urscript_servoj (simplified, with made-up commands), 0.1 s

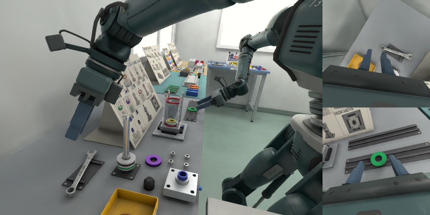R joints 55 75 -122 132 -36 -66 -63, 342 -298 823, 83 -2 -55, -3 -100 0, 68. L joints 102 46 -115 88 72 -70 -116, 585 331 964, 35 27 -90, 32 -93 -16, 25. Torso joints 413. Base. Camera 376 608 1143, 16 -92 -37, -98 -20 7
right: servoj([0.9565, 1.3128, -2.1302, 2.3074, -0.6237, -1.1535, -1.0951])
right: rq_move(96)
left: servoj([1.7854, 0.8040, -2.0099, 1.5329, 1.2646, -1.2225, -2.0217])
left: rq_move(197)
set_torso([0.413])
set_base([0.000, 0.000, 0.0000])

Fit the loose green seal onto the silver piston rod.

right: servoj([0.9563, 1.3120, -2.1303, 2.3065, -0.6246, -1.1535, -1.0947])
left: servoj([1.7665, 0.6562, -1.9138, 1.1915, 1.5884, -1.3950, -2.2515])
set_base([0.000, 0.000, -0.0002])
